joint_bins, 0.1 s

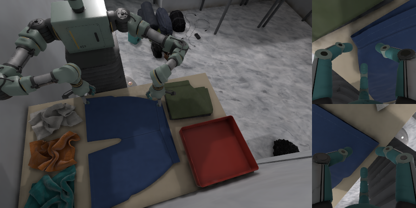R joints 93 29 -94 130 -123 104 69, 354 -91 61, 0 0 -100, -100 0 0, 55, tips 0 -35 147, 31 18 147, -31 18 147. L joints 72 54 -64 106 -145 131 1, 475 312 67, 0 0 -100, 100 0 0, 54, tips 0 35 147, 30 -18 147, -30 -17 147. Torso joints 257. Base. Camera 886 153 897, -41 16 -90, 27 96 5

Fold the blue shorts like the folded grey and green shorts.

126 127 127 128 126 127 129 99 128 128 128 128 128 128 128 128 128 126 128 128 128 128 126 129 98 128 128 128 128 128 128 128 128 128 128 128 128 128
